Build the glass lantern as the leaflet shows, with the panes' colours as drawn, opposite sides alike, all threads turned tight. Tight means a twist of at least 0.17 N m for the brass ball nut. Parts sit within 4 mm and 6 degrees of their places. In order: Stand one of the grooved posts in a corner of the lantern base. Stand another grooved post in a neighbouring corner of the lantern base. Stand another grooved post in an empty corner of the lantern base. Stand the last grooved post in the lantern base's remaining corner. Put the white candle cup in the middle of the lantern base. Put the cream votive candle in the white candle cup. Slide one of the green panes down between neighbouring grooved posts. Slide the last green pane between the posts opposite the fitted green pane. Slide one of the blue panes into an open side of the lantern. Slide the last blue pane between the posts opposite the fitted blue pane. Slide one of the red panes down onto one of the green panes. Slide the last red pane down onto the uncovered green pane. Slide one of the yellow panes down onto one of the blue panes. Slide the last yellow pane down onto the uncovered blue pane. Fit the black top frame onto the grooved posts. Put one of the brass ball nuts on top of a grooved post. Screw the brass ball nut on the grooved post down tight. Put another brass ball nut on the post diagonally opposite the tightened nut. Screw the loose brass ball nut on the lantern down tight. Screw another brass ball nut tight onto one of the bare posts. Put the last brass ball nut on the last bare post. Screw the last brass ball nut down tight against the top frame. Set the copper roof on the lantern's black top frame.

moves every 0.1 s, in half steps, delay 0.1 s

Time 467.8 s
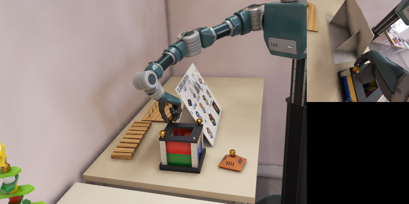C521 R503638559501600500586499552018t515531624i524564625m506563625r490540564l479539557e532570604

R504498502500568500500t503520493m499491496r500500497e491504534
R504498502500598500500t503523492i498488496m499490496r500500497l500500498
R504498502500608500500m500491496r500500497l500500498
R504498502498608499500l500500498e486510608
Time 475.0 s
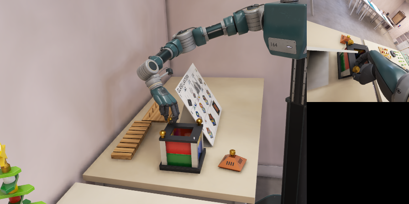C521 R502638560500600500575500434025t514527624i525568625m506567624r491541557l478540552e528576635

R507498499502390501500t501504501i499496501m500498502r499499509l501499507e503480373
R505498498502392501500t501504500r499500508
R504496497501392503500t500499500i500494500m500496500
R507498499503392504500t500499500m500495500
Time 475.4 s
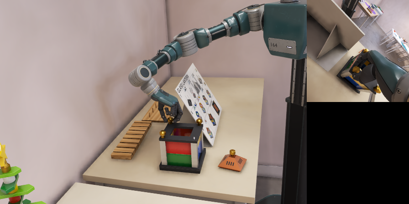C521 R503638559501600499600499508022t515529625i524565626m506566626r490540565l479539559e530573611

R506496501504420502500t500499500i500498499m500495500
R502496501504462502500m500495500
R502498501502490501500m500495500
Rt500502500m500499500
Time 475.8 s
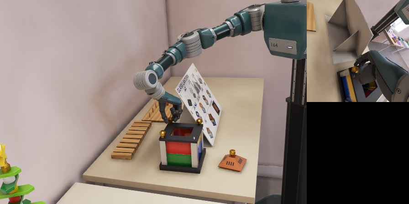C521 R503638559500600500586500552020t515527625i524565626m506561626r490540566l479539559e532572605

Rt501511497i499494498m500496497r500500499l500500499
R499500502502528501500t502519494i498490497m500492495r500500497l500500497e501496503
R498500504502570501500t501516495m500492496
R499498506500598500500t502516495i498490497r500500497l501501497
